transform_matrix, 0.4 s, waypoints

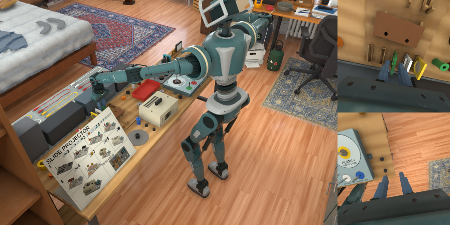R 391 -473 151, 0 0 -100, 26 -96 0, 31. L 464 585 64, 0 0 -100, -26 96 0, 24. Base. Camera -797 1195 1201, 55 -51 -67, -69 -73 -1
right matrix: 0.965 0.263 0.005 0.391 0.263 -0.965 0.001 -0.473 0.005 0.000 -1.000 0.151; gripper: 0.031
left matrix: -0.965 -0.264 -0.001 0.464 -0.264 0.965 0.004 0.585 0.000 0.004 -1.000 0.064; gripper: 0.024
base: 0.000 0.000 0.000

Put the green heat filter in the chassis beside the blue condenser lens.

right matrix: 0.965 0.263 0.005 0.390 0.263 -0.965 0.002 -0.473 0.005 0.000 -1.000 0.152
left matrix: -0.965 -0.263 0.001 0.464 -0.263 0.965 0.005 0.585 -0.002 0.004 -1.000 0.057
